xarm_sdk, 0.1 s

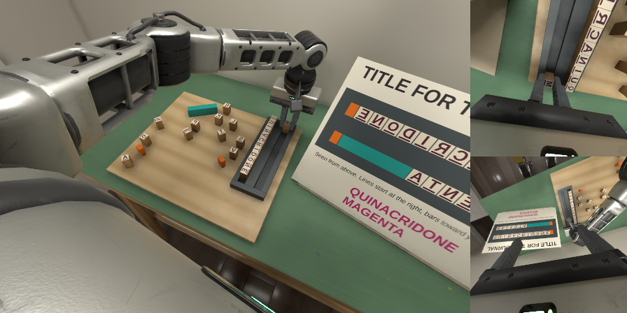R 402 28 463, 0 0 -100, 0 100 0, 110. L 560 147 50, 0 0 -100, -9 100 0, 17. Base. Head 32 53. Camera 103 39 496, 51 31 -80, 52 -85 0
right.set_servo_cartesian([402.3, 27.9, 462.9, 180.0, 0.0, -180.0])
right.set_gripper_position(850)
left.set_servo_cartesian([560.1, 146.6, 50.4, 179.9, 0.2, -174.7])
left.set_gripper_position(131)
base.move(0.0, 0.0, 0.0)
head.move(31.5, 53.4)

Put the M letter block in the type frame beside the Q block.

right.set_servo_cartesian([402.5, 27.8, 462.9, 180.0, 0.0, -180.0])
left.set_gripper_position(216)
head.move(31.5, 53.3)
